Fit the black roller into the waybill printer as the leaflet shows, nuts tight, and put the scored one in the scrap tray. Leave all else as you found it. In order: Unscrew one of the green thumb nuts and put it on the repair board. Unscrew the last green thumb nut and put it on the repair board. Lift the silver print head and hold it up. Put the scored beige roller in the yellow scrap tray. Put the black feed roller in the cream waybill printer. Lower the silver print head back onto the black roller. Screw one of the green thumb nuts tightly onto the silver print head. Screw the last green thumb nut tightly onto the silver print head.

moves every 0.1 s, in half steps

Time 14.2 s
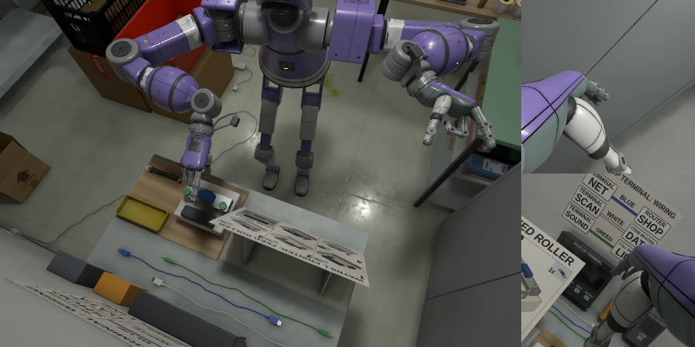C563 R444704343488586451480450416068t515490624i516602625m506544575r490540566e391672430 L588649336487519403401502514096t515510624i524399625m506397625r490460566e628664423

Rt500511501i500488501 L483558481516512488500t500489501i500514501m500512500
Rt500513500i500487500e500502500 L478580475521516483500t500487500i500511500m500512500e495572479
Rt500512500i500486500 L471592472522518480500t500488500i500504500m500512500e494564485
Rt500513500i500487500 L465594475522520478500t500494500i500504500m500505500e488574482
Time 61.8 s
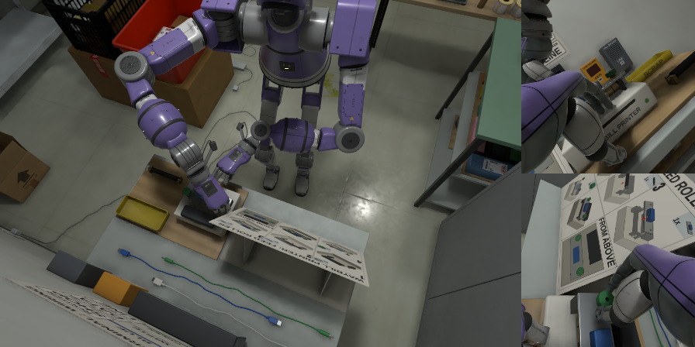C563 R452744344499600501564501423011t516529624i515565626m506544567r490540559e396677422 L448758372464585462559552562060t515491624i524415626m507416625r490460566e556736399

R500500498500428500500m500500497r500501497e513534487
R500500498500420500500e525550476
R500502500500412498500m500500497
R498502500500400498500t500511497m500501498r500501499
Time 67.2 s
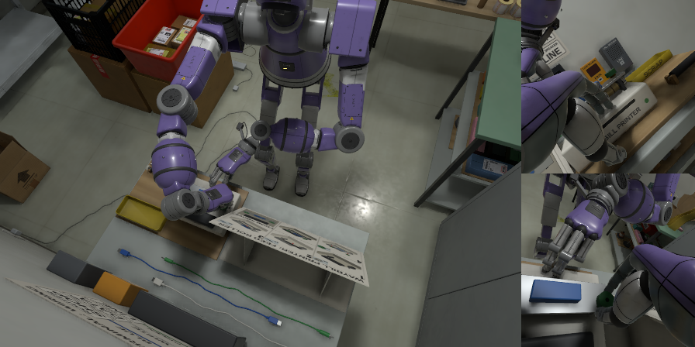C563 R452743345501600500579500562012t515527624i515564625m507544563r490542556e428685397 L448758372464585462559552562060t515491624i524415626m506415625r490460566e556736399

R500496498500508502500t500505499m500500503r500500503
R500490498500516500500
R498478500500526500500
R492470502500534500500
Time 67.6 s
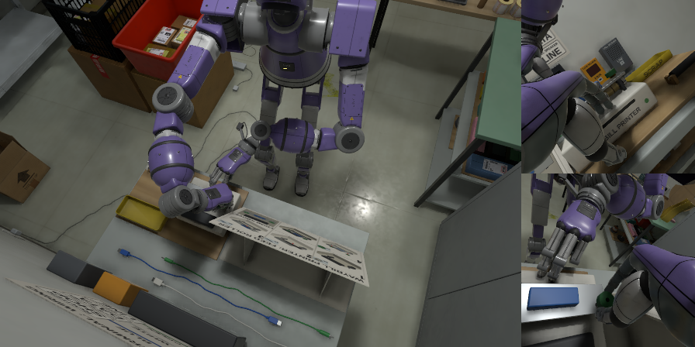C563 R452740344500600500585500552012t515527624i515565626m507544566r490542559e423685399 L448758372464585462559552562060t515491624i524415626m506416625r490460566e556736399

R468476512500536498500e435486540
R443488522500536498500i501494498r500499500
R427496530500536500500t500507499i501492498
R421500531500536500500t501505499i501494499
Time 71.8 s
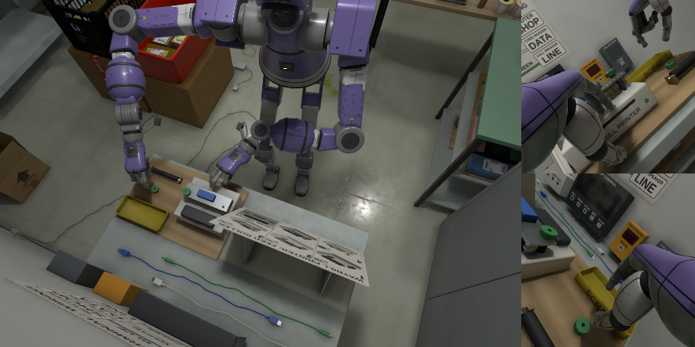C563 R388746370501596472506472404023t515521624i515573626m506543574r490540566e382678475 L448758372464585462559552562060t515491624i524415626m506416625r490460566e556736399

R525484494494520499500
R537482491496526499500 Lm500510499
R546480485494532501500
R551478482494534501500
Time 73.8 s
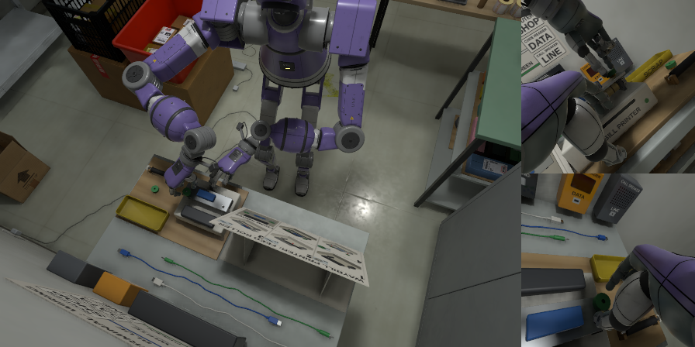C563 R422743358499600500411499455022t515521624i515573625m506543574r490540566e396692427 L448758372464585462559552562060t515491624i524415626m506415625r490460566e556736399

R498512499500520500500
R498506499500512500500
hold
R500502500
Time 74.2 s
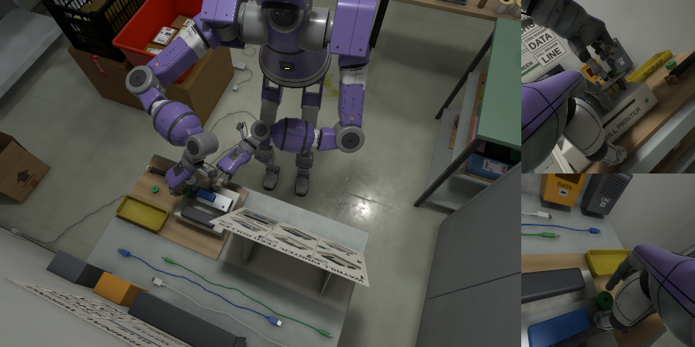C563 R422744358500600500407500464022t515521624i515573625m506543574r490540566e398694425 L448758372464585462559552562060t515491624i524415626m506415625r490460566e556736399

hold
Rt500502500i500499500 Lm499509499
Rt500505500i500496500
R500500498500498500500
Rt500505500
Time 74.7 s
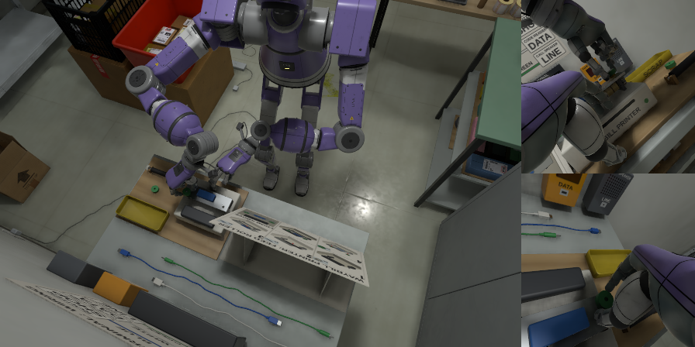C563 R422744358500600500407500463017t515525624i515570625m506543574r490540566e397694425 L448758372464585463559552561060t515491624i524415626m506415625r490460566e556736399

R498502499500498500500t500504500i500496500
R498502499502496500500t500504500 Lm500510500
R500500498502492500500t500501500i500496500
R500500498500486500500t500499500i500496500
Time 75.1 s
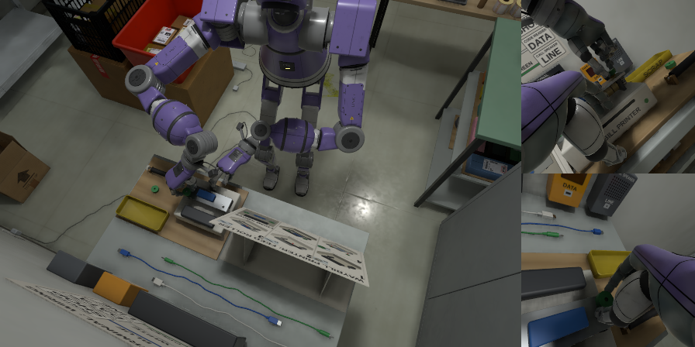C563 R422744358500600501409500459013t515527625i516567625m506543574r490540566e397694426 L448758372464585463559552561060t515491624i524415626m506415625r490460566e556736399

R500502500500474500500
R500502500500442500500t500505499i500498499e469482544
R500502498500410500500t501509498i501494498m500500498r500500498
R500500500500394498500t501513497i502490497m500500497r500500497
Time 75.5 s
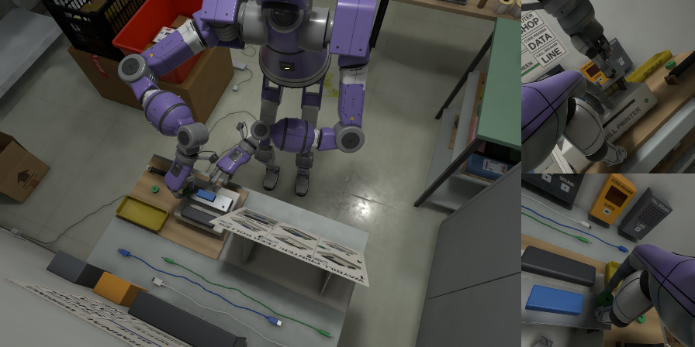C563 R422745358499600501439500421011t516528624i516566625m506544573r490540565e391691434 L448758372464585463559552561060t515491624i524415626m506415625r490460566e556736399

R498500500500388498500t500512497 Lm500510499
R498500500500394498500i501490497m500500497r500500497e474468562
R500500500500400498500t499510497m500500497r500500497e482458537
R500500500500408498500m500500497e488456519
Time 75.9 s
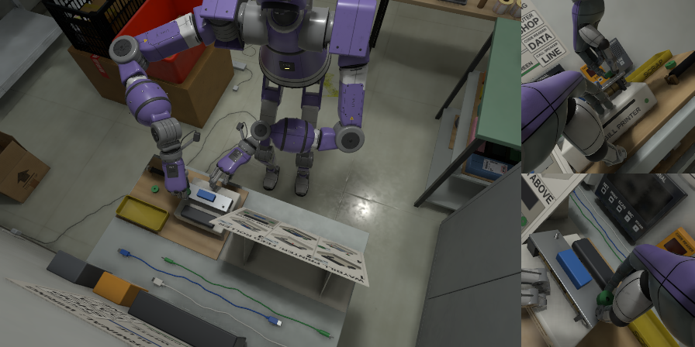C563 R422745358499600501512501401010t516530624i515566625m506544569r490540561e385684447 L448758372464585462559552561060t515491624i524415626m506416625r490460566e556736399

R498500499500420498500m500500497r500500497
R497500497500424498500
R498500499500424498500m500500497r500501497
R498500499500422498500 Lm500510500
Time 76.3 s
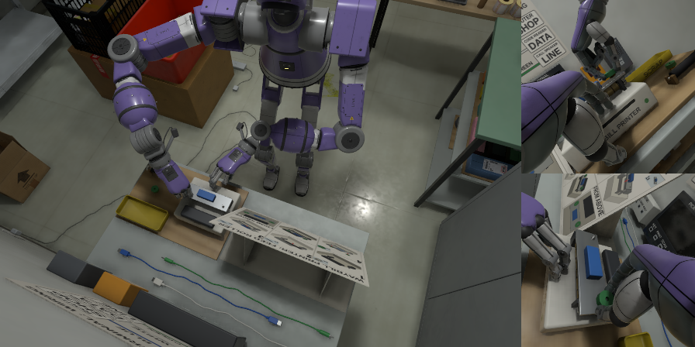C563 R422745358499600500564501423010t516530624i515566625m506544566r490541558e385681445 L448758372464585462559552562060t515491624i524415626m506416625r490460566e556736399

R500500498500418498500m500500497r500501498
R500500498500406500500e526514434
R500500498502394500500
R500500498502390500500m500501499r500502499
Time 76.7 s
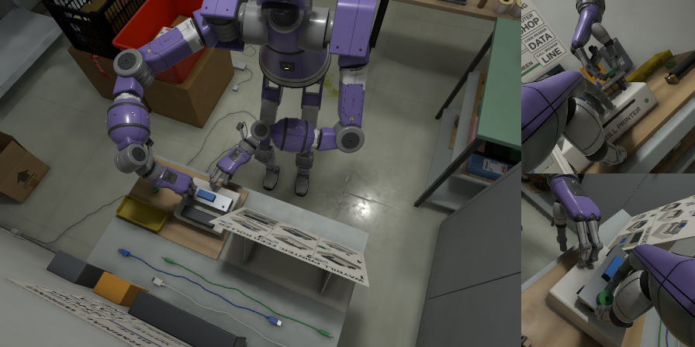C563 R422745358500600499599500483010t516530624i515566625m506544564r490542556e391685433 L448758372464585462559552562060t515491624i524415626m506415625r490460566e556736399

R501500498502388500500e564504396
R501500498502386500500
R502500500502394501500
R502500500502432501500t498509498
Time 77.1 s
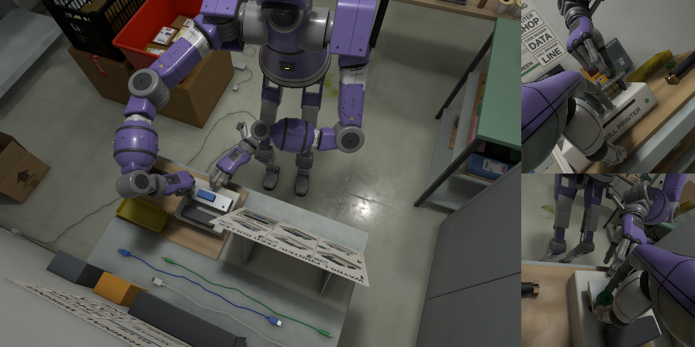C563 R422744358501600499582500557011t517529624i515566625m506545563r490543556e405685413 L448758372464585462559552562060t515491624i524415626m506416625r490460566e556736399

R502500500502472501500
R500500500502494501500
hold
Lm500509499
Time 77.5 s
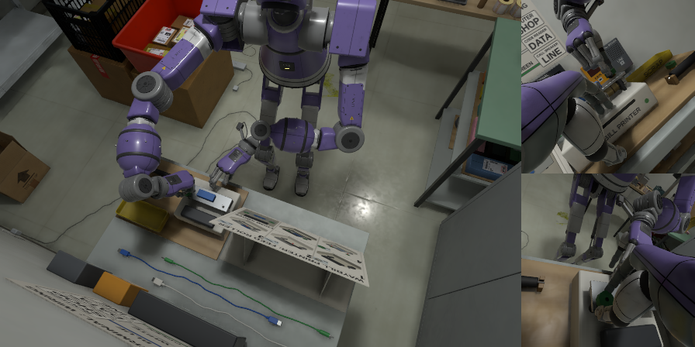C563 R422744358501600500579500562011t516529624i515565625m506545563r490543556e408685410 L448758372464585462559552562060t515491624i524415626m506416625r490460566e556736399

Rt499508498i501492498
R500500500500508500500t499503499i500497499
R500500498500522500500t500499500i500501500
R500502498500552500500t500499500e464498537
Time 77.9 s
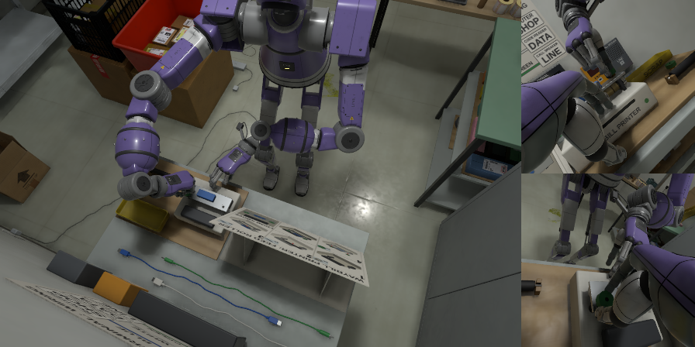C563 R422744357500600500585500552013t515528624i515567625m506545563r490543556e407685412 L448758372464585462559552562060t515491624i524415626m506415625r490460566e556736399

R500502498500582500500t500498500i500502500
R498500500500596500500t500498500i500502500
R498500500500600498500e439496590
R498500500500602498500t500497500m500499503r500499503
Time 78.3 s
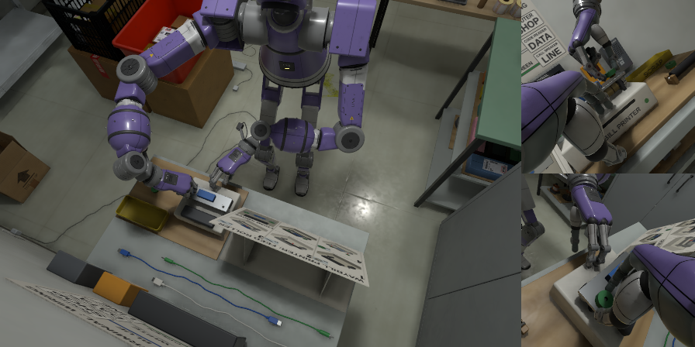C563 R422744357499600500599501484016t515526624i515569625m506545563r490543556e394685427 L448758372464585463559552562060t515491624i524415626m506416625r490460566e556736399

R498500500500598498500m500500506r500497506
R498500500498596499500i500501501m500500506r500497506
R500500500498592499500m500500506r500498506
R500500500500584498500m500500502r500500505e482476545
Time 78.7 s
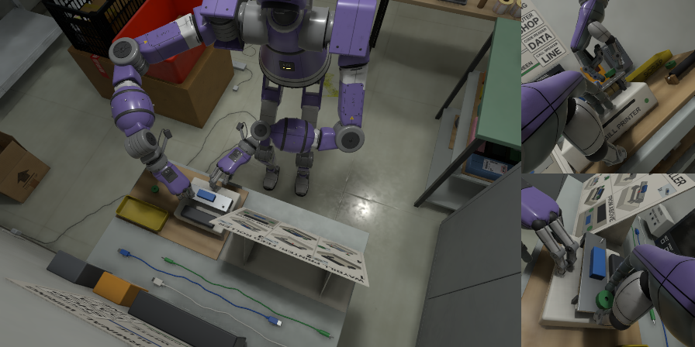C563 R422744358499600500566501425019t515524624i515570626m506544570r490540563e386682443 L448758372464585463559552562060t515491624i524415626m506415625r490460566e556736399

R500500500500576500500m500500502
R500502500500576500500m500500502r500500502 Lm500510500
R502502500498578500500
R500500498498580500500m500500502
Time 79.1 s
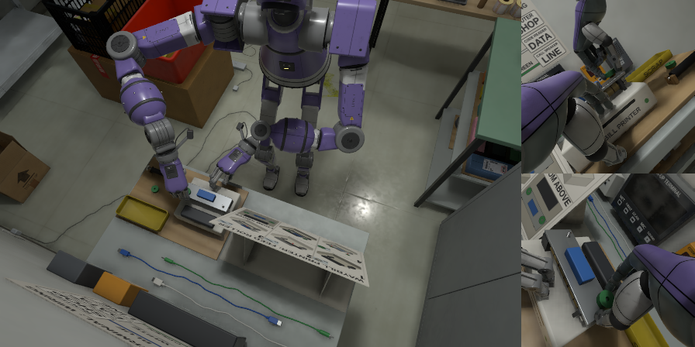C563 R422745358499600501514501401019t515523624i515570626m506544572r490540566e385680447 L448758372464585462559552562060t515491624i524415626m506415625r490460566e556736399

R500500498500584500500m500500502
R500500498500590500500
R499500496498598500500
R497500497500602500500
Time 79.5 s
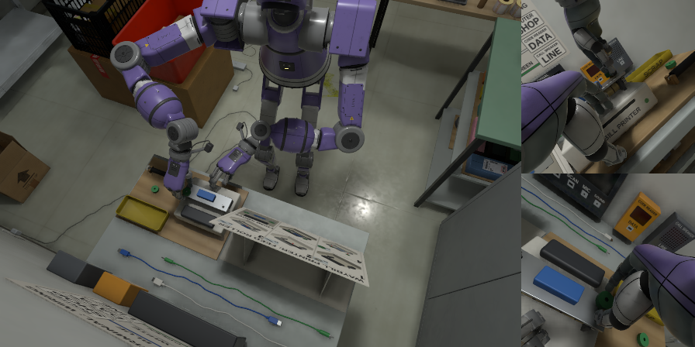C563 R422744358500600500448500414019t515523624i515570626m506544574r490540566e387683440 L448758372464585462559552562060t515491624i524415626m506415625r490460566e556736399

R500502498500602500500e539520421
R500502500502600501500
R500502500502582501500
R500504502502544501500
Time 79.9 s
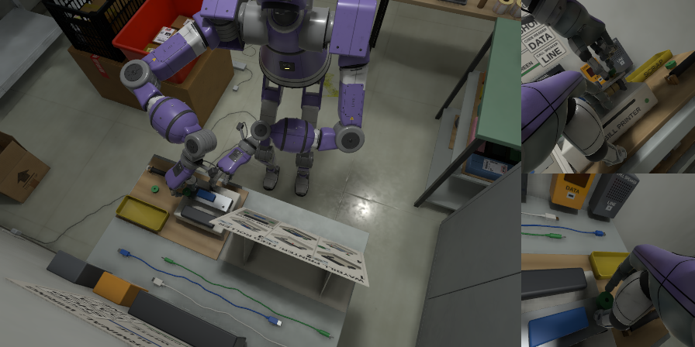C563 R422744357501600499408500462019t515523624i515570626m506544574r490540566e396688426 L448758372464585462559552562060t515491624i524415626m507416625r490460566e556736399

hold
R498502500502502501500
hold
hold
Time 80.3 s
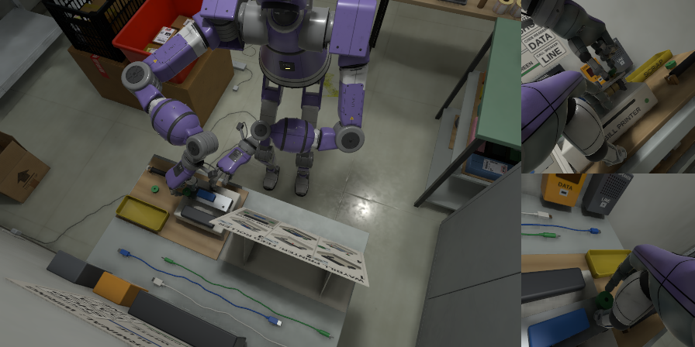C563 R422744358500600500407500464019t515523624i515570626m506544574r490540566e397689424 L448758372464585462559552562060t515491624i524415626m507416625r490460566e556736399

R500500498502498500500t500505500i500494500
hold
R500500500500496500500i500494500
R500500500500492500500t500499500i500498499
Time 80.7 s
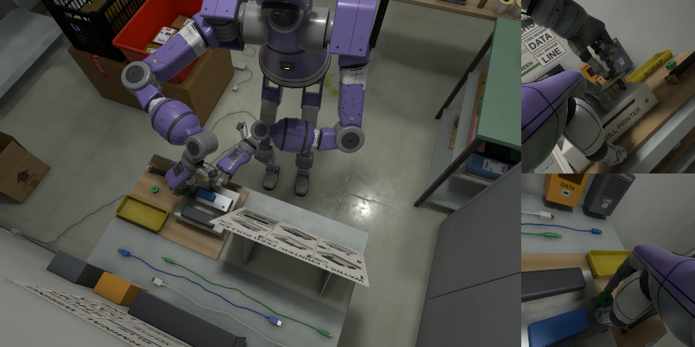C563 R422744358500600500408500461013t515527624i515566626m506544574r490540566e397688424 L448758372464585462559552562060t515491624i524415626m506416625r490460566e556736399

R500502500500484500500t500504499i501493498
R500502498500472500500t500508498i501489497m500500497r500500497
R500500498500440500500t501511497i502487496e468480547
R500500500500408498500i502488497m500500497r500500497 Lm499509500
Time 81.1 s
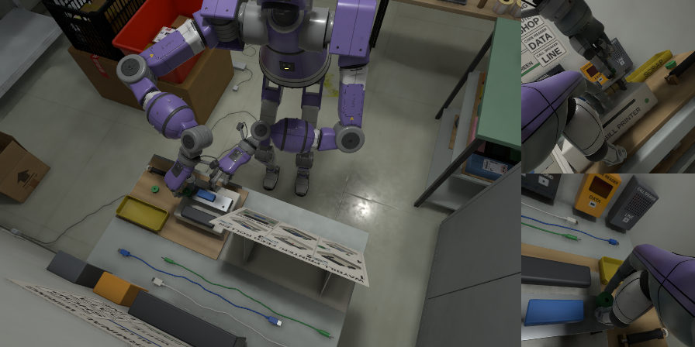C563 R422744357499600501426500433012t516528624i515564625m507544571r490540563e393686429 L448758372464585462559552562060t515491624i524415626m506416625r490460566e556736399

R500500500500394498500t500511498m500500497r500500497
R500500500500390498500m500500497r500500497
R500500500500398498500m500500497e477474559
R500502500500406498500i501488496m500500497r500500497
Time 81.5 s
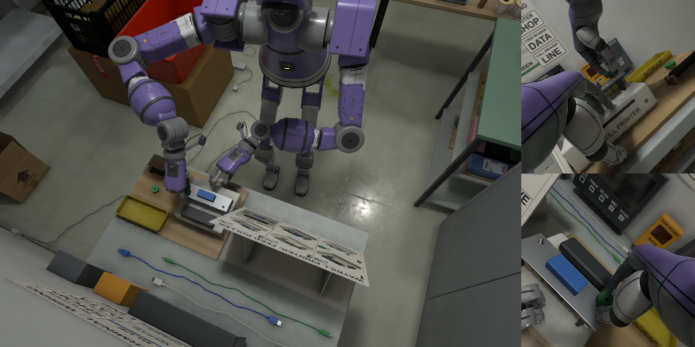C563 R422744358499600501494501400011t516528624i515565626m507544568r490540560e386682444 L448758372464585463559552561060t515491624i524415626m506415625r490460566e556736399

R500502500500414498500
R498502500500422498500m500500497r500501497
R498502500500426498500e501490494 Lm500509499
R498502499500426500500t500509497i502488497m500500497
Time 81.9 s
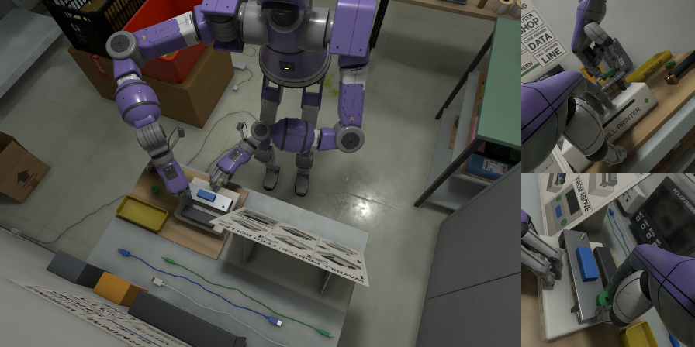C563 R422744358499600500550500413011t516529624i515565625m507544565r490541557e385679446 L448758372464585462559552561060t515491624i524415626m506415625r490460566e556736399

R498502499500424500500i502487497m500501498r500501499
R498502499500422500500e514510462
R500500498500412500500 Lm500510500
R500500498502398500500t499509498r500501499
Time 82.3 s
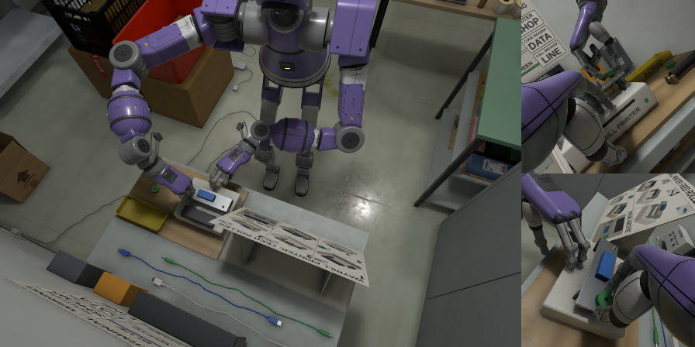C563 R422744358499600499591500459011t517528624i515565626m507545563r490542556e388681438 L448758372464585462559552561060t515491624i524415626m506415625r490460566e556736399

R500502500502390500500
R500502500500390500500e557508402
R498502499500388502500
R498502499503388503500
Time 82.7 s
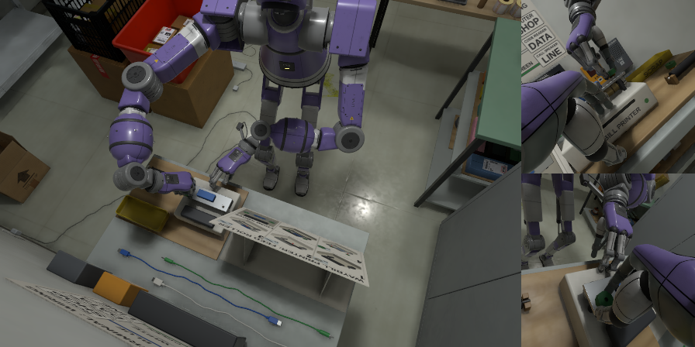C563 R422744358501600498592500539011t517528624i515565626m507545563r490543555e400684419 L448758372464585462559552562060t515491624i524415626m506415625r490460566e556736399

R500502498502416501500 Lm500510499
R500500498502462501500
Rt497510497
R498502500
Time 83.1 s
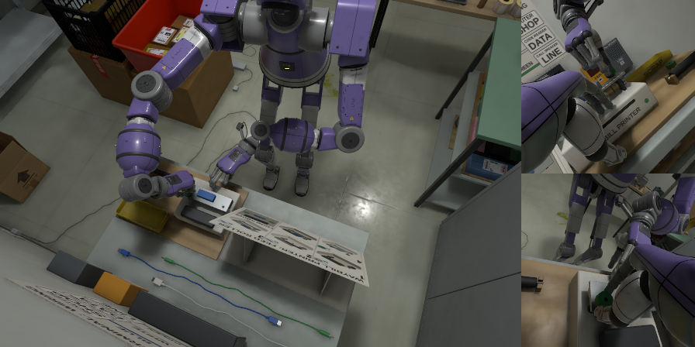C563 R422744358501600499578499562012t516528624i515564626m507545563r490543555e408684410 L448758372464585462559552562060t515491624i524415626m506416625r490460566e556736399

hold
Rt498509498i502488497
R500502498500506502500t500504499i501494499
R500502498500516502500t501500500i500501500e490494509
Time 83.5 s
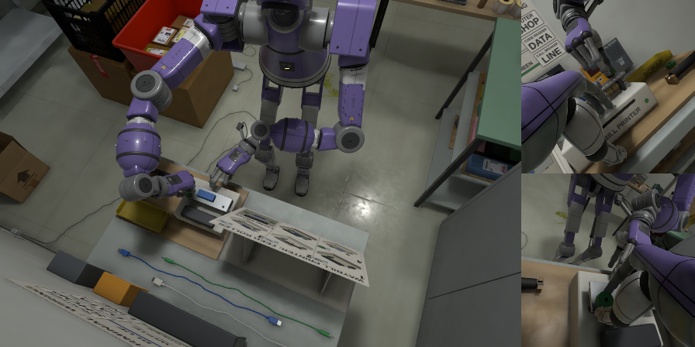C563 R422744358500600500581500559012t515528624i515565626m507545563r490543555e408684410 L448758372464585462559552562060t515491624i524415626m506416625r490460566e556736399

R498502499500540500500t501499500
R498502499500574500500t501498500i500502500
R498502500500592500500t500498500i500501500e436500579
R498500500500600498500t500497500i500503500
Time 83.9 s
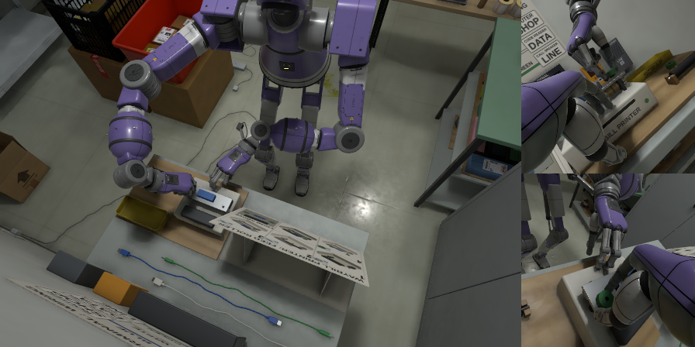C563 R422745358499600500600501508016t516525624i515567626m507545563r490543555e398684421 L448758372464585462559552562060t515491624i524415626m506416625r490460566e556736399

R500500500498600499500t500498500
R500500500498600499500e453484587
R498500500500598498500i500502499m500499504r500498504
R498498500500590498500t500499500m500500506r500497506
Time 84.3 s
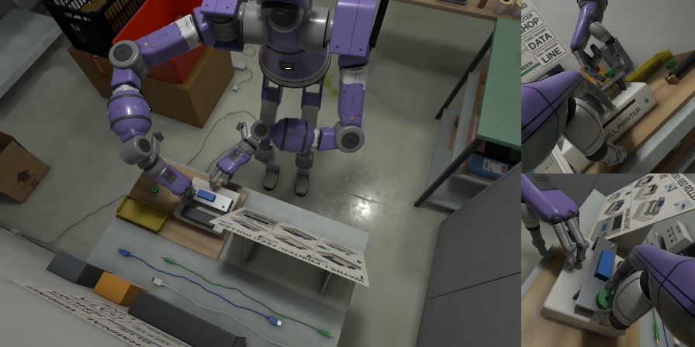C563 R422744358499600501580501440018t516524624i515570625m507544565r490542557e388681438 L448758372464585462559552562060t515491624i524415626m506416625r490460566e556736399

R500500500498582500500t499499500i500501500m500500506r500498508 Lm500509500
R502500500498576500500m499500506
R502500500498574499500m499499505r500500504
R500500500500572498500i500499500r500500503
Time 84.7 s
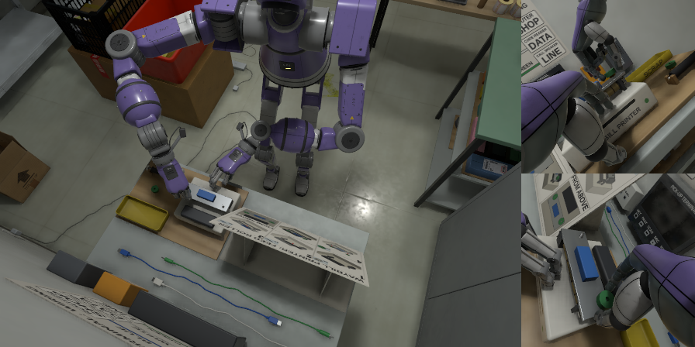C563 R422744358499600500535501406019t515523624i515571626m506543572r490540564e385678446 L448758372464585462559552562060t515491624i524415626m506415625r490460566e556736399

R500500498500574498500m500500502
R499502496500578500500
R499500496500584500500m500500501
R500500498500594500500
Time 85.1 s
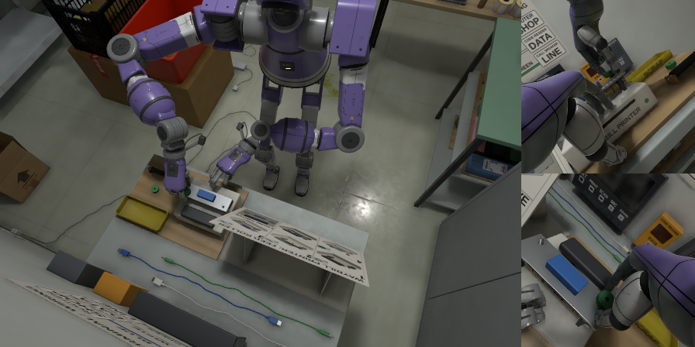C563 R422744358500600501476501403019t515523624i515571626m506543574r490540566e386680444 L448758372464585462559552562060t515491624i524415626m506415625r490460566e556736399

R500500498500598502500m500500501e524514437
R500502498500600502500
R497502497500602502500e540514419
R498502499502598501500
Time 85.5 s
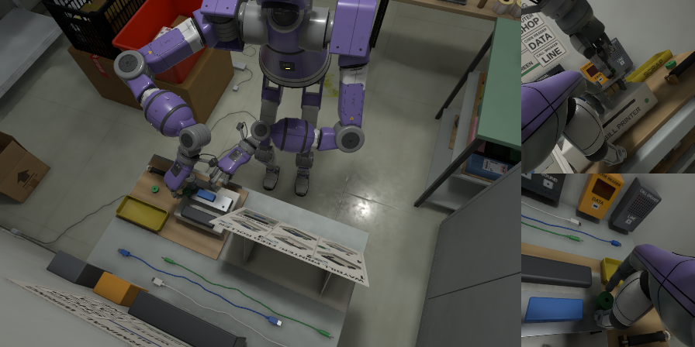C563 R422744357501600499417500444019t515523624i515571626m506543574r490540566e392683430 L448758372464585462559552562060t515491624i524415626m506415625r490460566e556736399

R500500500502568501500
R502502501502528501500
hold
hold
R498502499t500501500i500498500
